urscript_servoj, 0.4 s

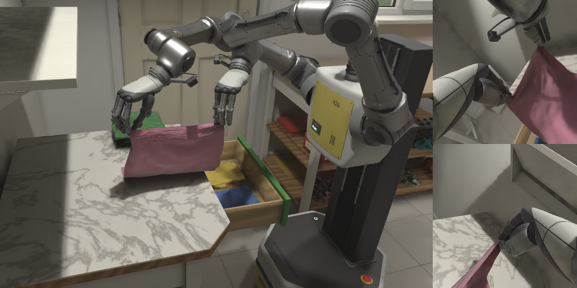R joints 119 27 -106 49 -71 39 -153, 812 105 1003, 28 11 -95, 88 37 30, 0, tips 18 45 132, 25 59 134, 6 63 136, -11 57 131. L joints 143 39 -117 98 -83 94 -60, 565 104 1004, 19 23 -96, -58 -76 -29, 0, tips 18 -47 135, 24 -57 137, 6 -54 136, -11 -51 131. Torso joints 477. Base. Camera 899 1001 1457, -30 -82 -49, -95 32 5
servoj([2.0694, 0.4655, -1.8494, 0.8521, -1.2323, 0.6756, -2.6679]) # right
rq_move(255) # right
set_thumb([0.018, 0.045, 0.132]) # right
set_index([0.025, 0.059, 0.134]) # right
set_middle([0.006, 0.063, 0.136]) # right
set_ring([-0.011, 0.057, 0.131]) # right
servoj([2.4992, 0.6865, -2.0355, 1.7119, -1.4504, 1.6328, -1.0478]) # left
rq_move(255) # left
set_thumb([0.018, -0.047, 0.135]) # left
set_index([0.024, -0.057, 0.137]) # left
set_middle([0.006, -0.054, 0.136]) # left
set_ring([-0.011, -0.051, 0.131]) # left
set_torso([0.477])
set_base([0.000, 0.000, 0.0000])

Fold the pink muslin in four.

servoj([2.0388, 0.3513, -1.8365, 0.7257, -1.2051, 0.7276, -2.6878]) # right
set_thumb([0.019, 0.059, 0.127]) # right
set_index([0.023, 0.052, 0.131]) # right
set_middle([0.006, 0.056, 0.132]) # right
servoj([2.4618, 0.7757, -2.0548, 1.7931, -1.4852, 1.5867, -1.0329]) # left
set_thumb([0.020, -0.069, 0.126]) # left
set_index([0.022, -0.042, 0.131]) # left
set_middle([0.006, -0.048, 0.132]) # left
set_ring([-0.011, -0.052, 0.131]) # left
